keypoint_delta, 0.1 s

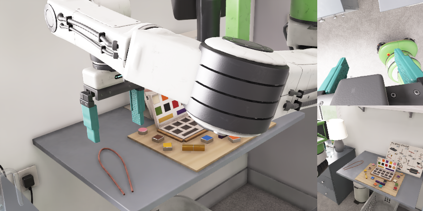R -98 323 675, 0 100 0, 76 0 65, 94. Base. Camera 609, -2 39 92, 100 5 0

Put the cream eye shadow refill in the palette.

R500501501499499501499499501 B524484500
